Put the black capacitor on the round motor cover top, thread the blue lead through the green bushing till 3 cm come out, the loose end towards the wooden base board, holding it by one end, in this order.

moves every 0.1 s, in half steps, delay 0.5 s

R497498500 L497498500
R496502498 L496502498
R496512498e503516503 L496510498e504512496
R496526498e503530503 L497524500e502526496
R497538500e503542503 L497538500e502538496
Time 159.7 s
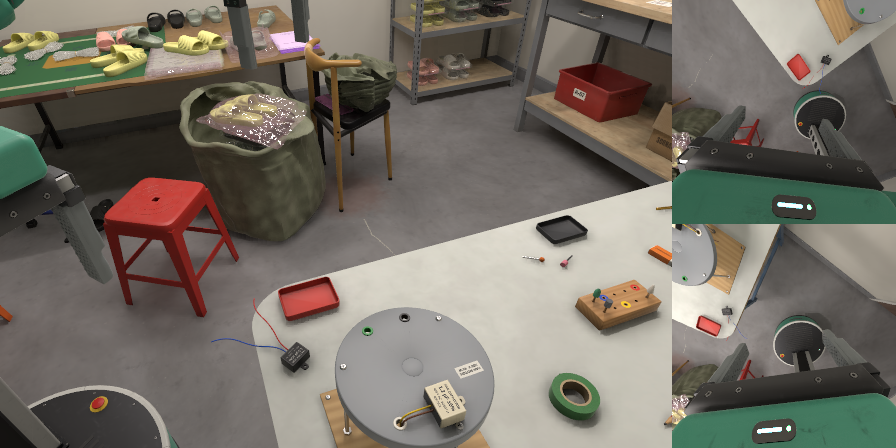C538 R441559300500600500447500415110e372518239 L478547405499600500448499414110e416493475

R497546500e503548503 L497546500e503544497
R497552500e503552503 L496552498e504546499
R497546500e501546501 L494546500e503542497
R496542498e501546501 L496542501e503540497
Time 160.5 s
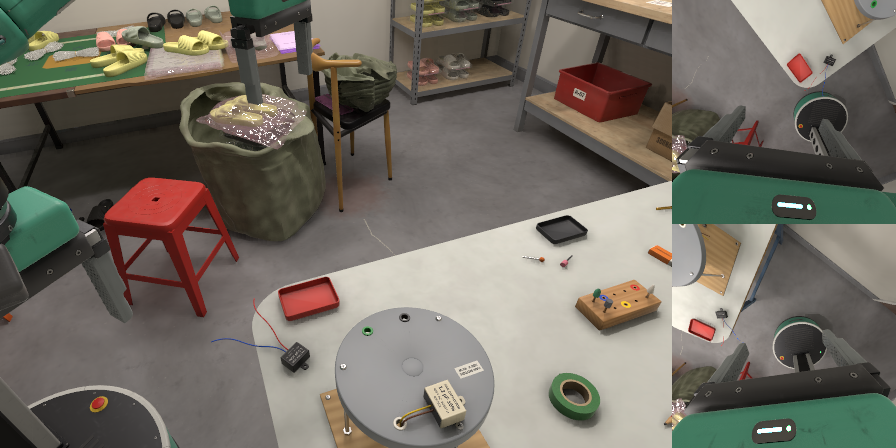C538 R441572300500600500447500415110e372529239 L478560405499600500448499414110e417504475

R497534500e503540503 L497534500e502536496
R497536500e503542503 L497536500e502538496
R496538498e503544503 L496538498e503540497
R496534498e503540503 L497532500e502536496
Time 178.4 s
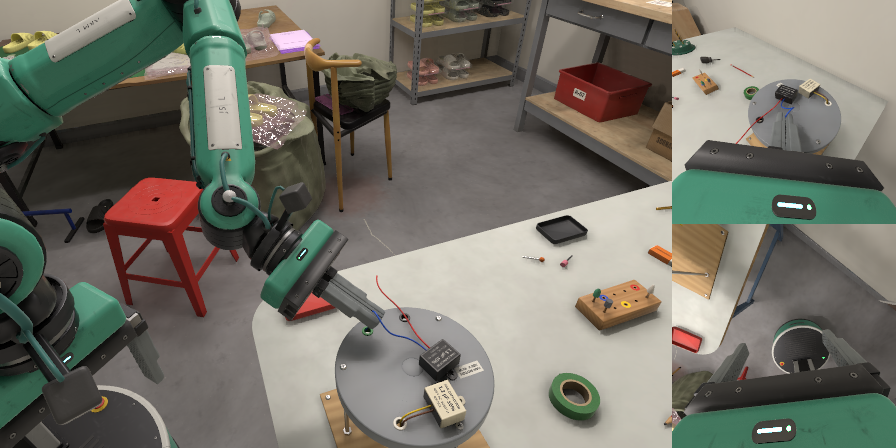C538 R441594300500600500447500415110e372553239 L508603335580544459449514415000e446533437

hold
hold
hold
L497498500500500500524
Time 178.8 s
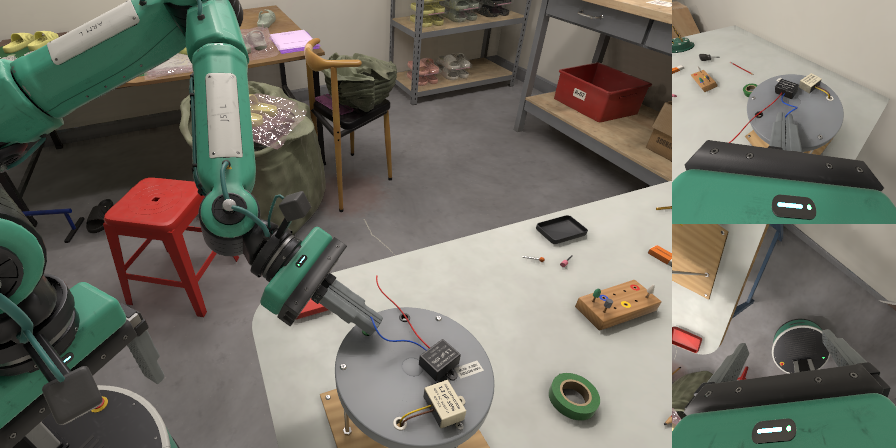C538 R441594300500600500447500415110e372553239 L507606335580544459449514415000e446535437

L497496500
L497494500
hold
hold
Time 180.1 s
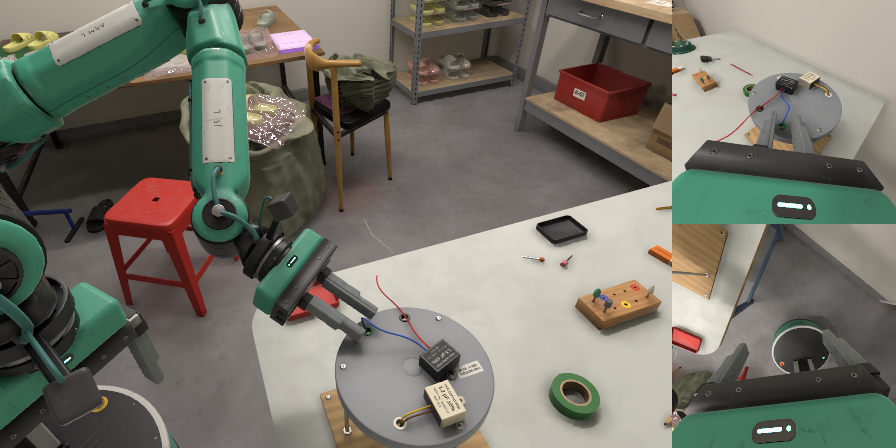C538 R441594300500600500447500415110e372553239 L504607337582539457450512414023e446536439

L506540492484500485500e528502414
L516530488485500486500e524478385
L525512483491500492500e514478407
L531500481e506490447
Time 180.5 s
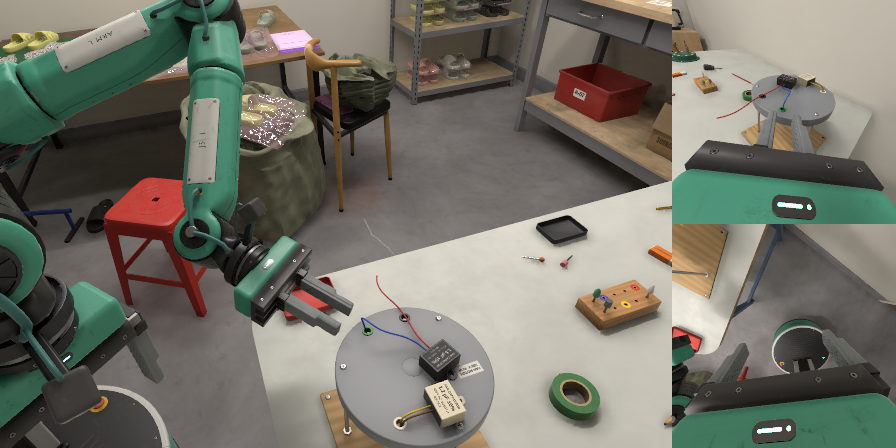C538 R441594300500600500447500415110e372553239 L497610341585522453451506413023e447541440

L528494486e503498470
L519494488e501496477
L509496492e501500486
hold
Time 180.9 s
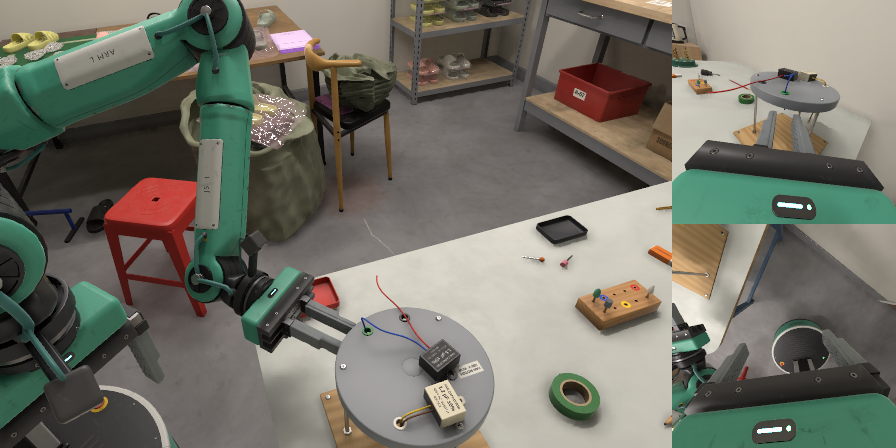C538 R441594300500600500447500415110e372553239 L499619340587506451451500413023e452542423

hold
L497498500500500500477
L497498500
hold
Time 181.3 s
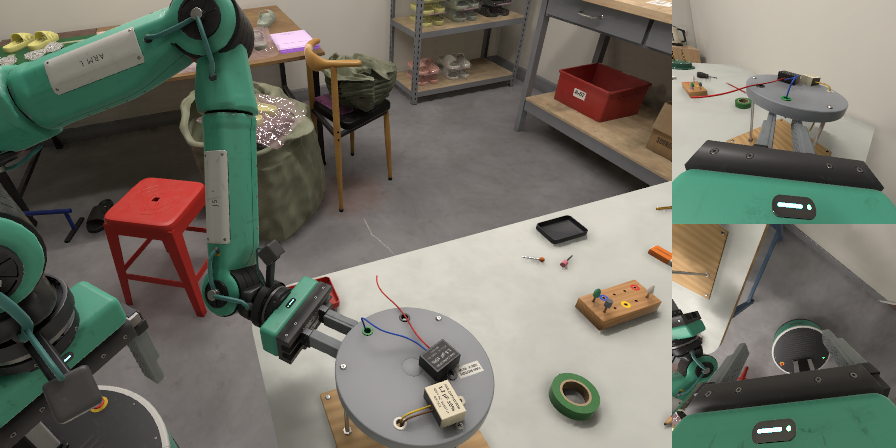C538 R441594300500600500447500415110e372553239 L505619336587504451451499413023e453540415

hold
L497498500
L496508501505500509500e501506513
L496520504510500518500e499508525
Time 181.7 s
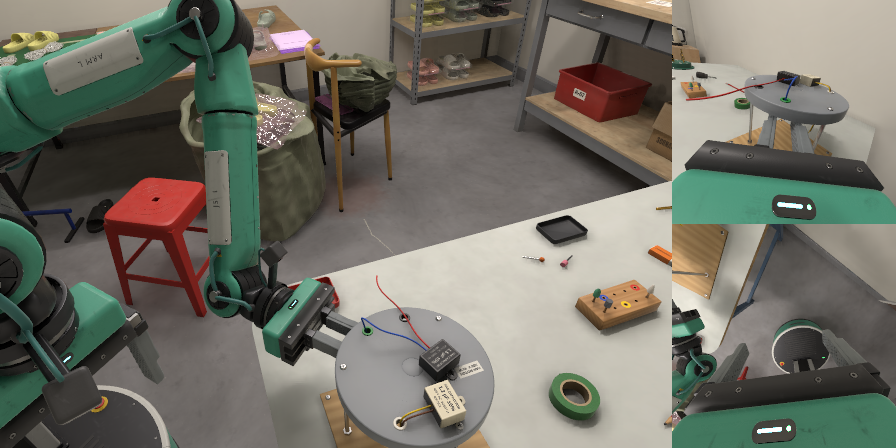C538 R441594300500600500447500415110e372553239 L506619336587504451451499413010e453540415

L496524504512500519500e498512528
L496522501510500518500e500514524
L496510498506500510500
hold
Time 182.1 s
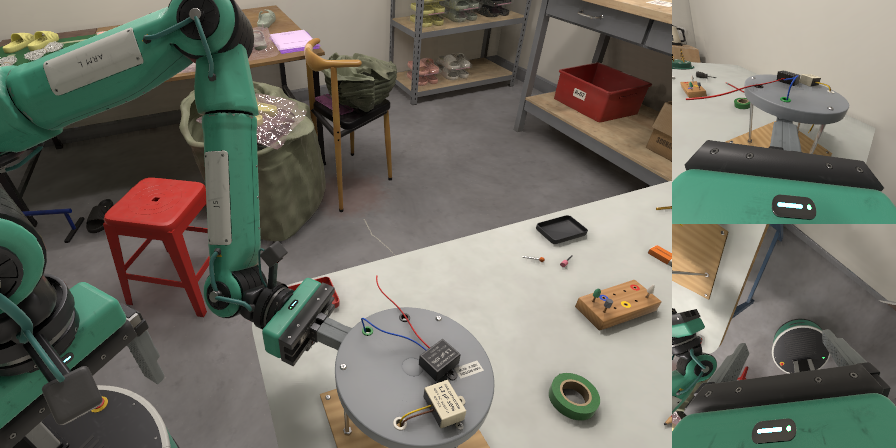C538 R441594300500600500447500415110e372553239 L506619336587505451451499413000e453540415

hold
hold
L497498500500500500524
hold
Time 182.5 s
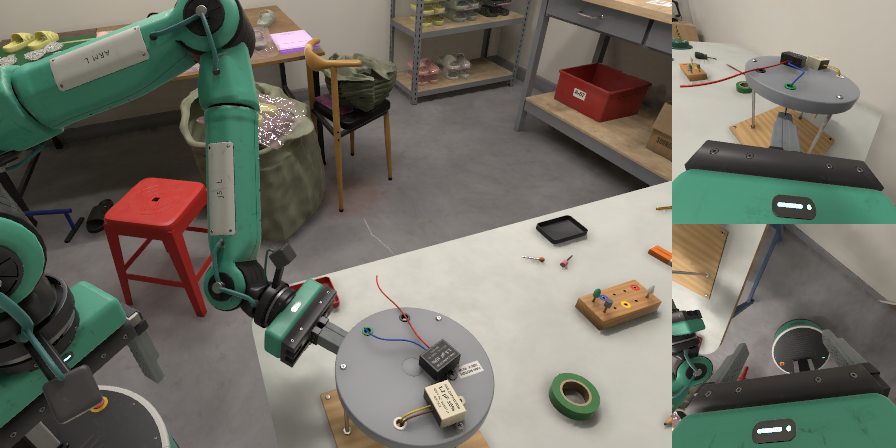C538 R441594300500600500447500415110e372553239 L506624337586521453452499412000e453542421

hold
L497496500
L496496501
L481496509
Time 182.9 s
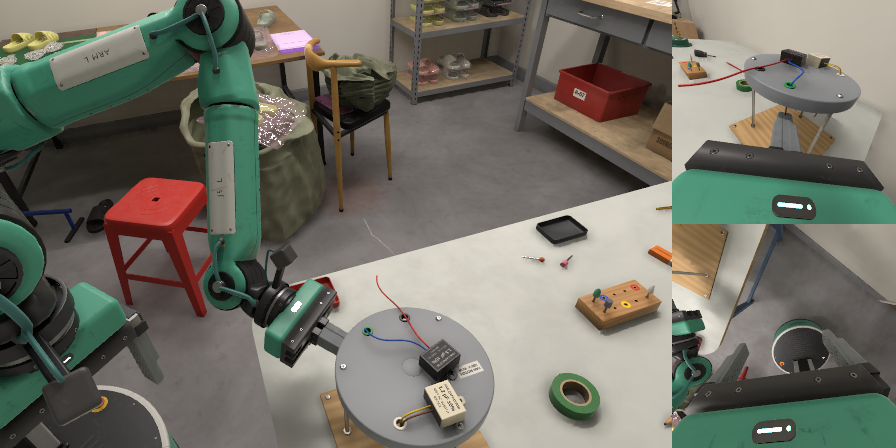C538 R441594300500600500447500415110e372553239 L506625336586521453452500412000e453541422

L465496518
L449494527501500504500
L437488535505500509500e485478532
L436472536508500512500e477458537
L440458532508500515500e468446542
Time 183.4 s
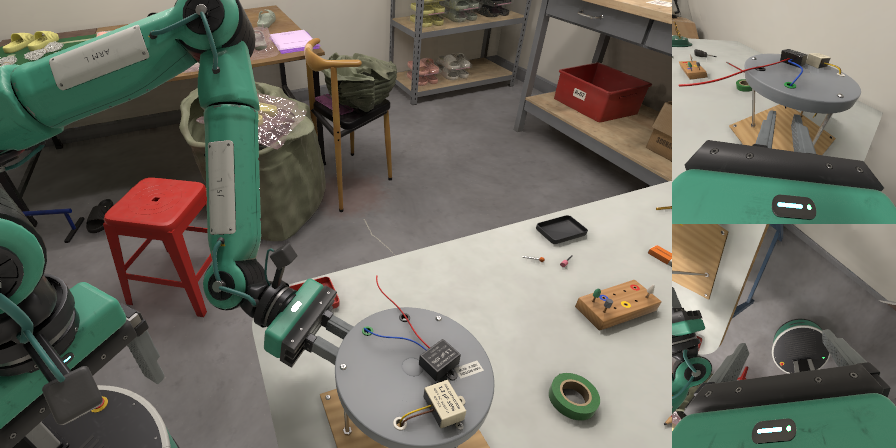C538 R441594300500600500447500415110e372553239 L505625337586521453452500412024e453541422

L452452527508500515500
L463452522509500513500
L472458517508500512500
L478466511505500509500
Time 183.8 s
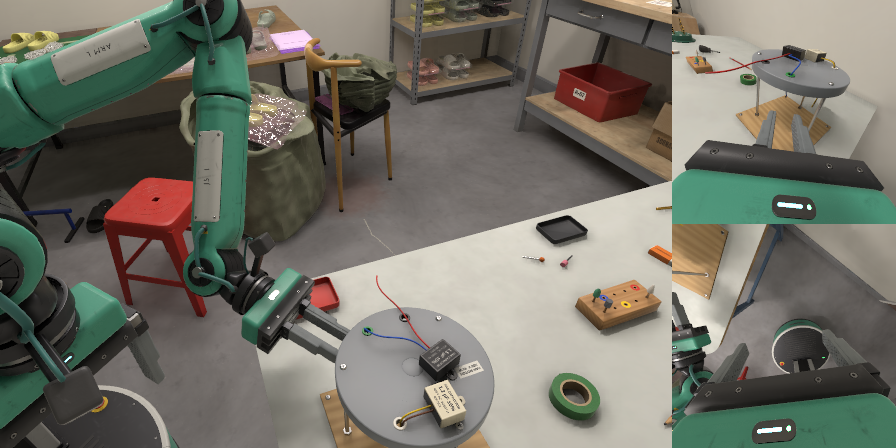C538 R441594300500600500447500415110e372553239 L495624342585525453452500412024e450539428

L487480506
hold
hold
hold
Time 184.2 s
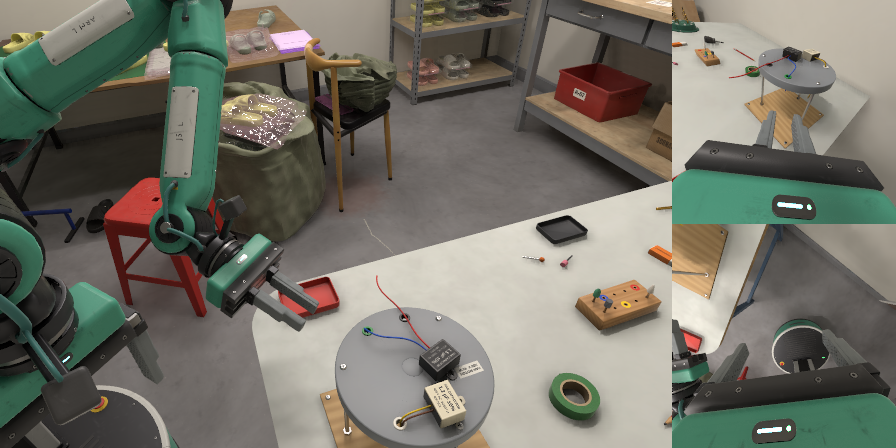C538 R441594300500600500447500415110e372553239 L485614348581537455452499413024e443527438

L497496500
hold
hold
hold
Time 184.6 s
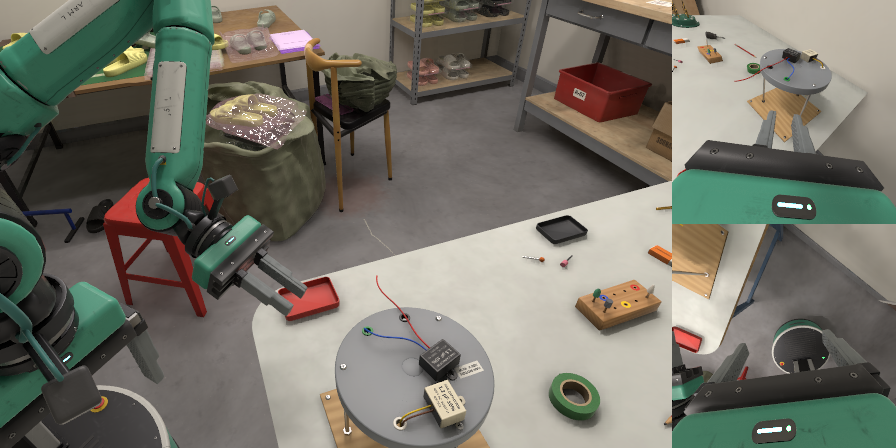C538 R441594300500600500447500415110e372553239 L482610350580541456451499413024e439523441

hold
hold
hold
hold
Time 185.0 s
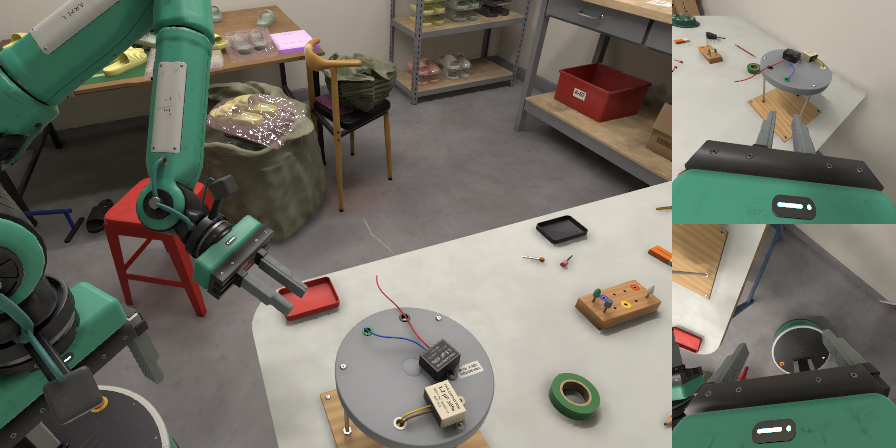C538 R441594300500600500447500415110e372553239 L482610350580541456452499413024e439523441

hold
hold
hold
hold
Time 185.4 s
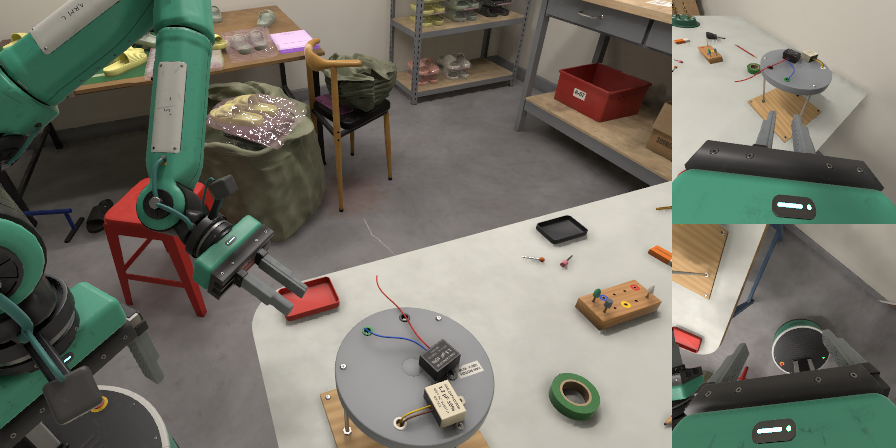C538 R441594300500600500447500415110e372553239 L482610350580541456452499413024e439523441

done
